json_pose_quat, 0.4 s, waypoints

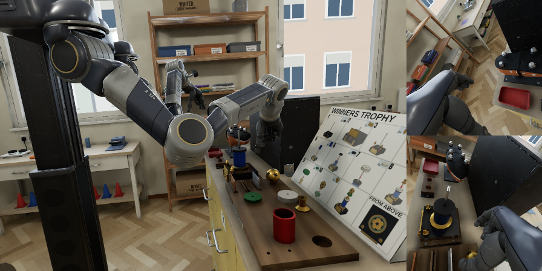R 553 -26 147, -18 12 -98, 53 85 0, 48, tips 15 4 124, 15 89 126, 6 44 74, -10 40 66, -22 40 59. L 375 429 261, 0 0 -100, -72 -69 0, 96, tips 15 12 123, 21 -106 124, 4 -106 125, -13 -107 122, -28 -104 102. Base. Camera 287 -770 361, 9 98 -20, 99 -11 -7
{"right": {"position": [0.553, -0.026, 0.147], "rotation": [0.105, -0.274, -0.955, -0.031], "gripper": 0.048, "thumb": [0.015, 0.004, 0.124], "index": [0.015, 0.089, 0.126], "middle": [0.006, 0.044, 0.074], "ring": [-0.010, 0.040, 0.066], "little": [-0.022, 0.040, 0.059]}, "left": {"position": [0.375, 0.429, 0.261], "rotation": [0.002, 0.920, -0.392, -0.001], "gripper": 0.096, "thumb": [0.015, 0.012, 0.123], "index": [0.021, -0.106, 0.124], "middle": [0.004, -0.106, 0.125], "ring": [-0.013, -0.107, 0.122], "little": [-0.028, -0.104, 0.102]}, "base": [0.000, 0.000, 0.000]}

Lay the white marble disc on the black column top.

{"right": {"position": [0.586, -0.166, 0.070], "rotation": [0.103, -0.446, -0.887, -0.054], "thumb": [0.015, 0.003, 0.124], "index": [0.015, 0.090, 0.126], "middle": [0.006, 0.043, 0.074], "ring": [-0.010, 0.040, 0.065], "little": [-0.021, 0.039, 0.060]}, "left": {"position": [0.375, 0.428, 0.261]}}
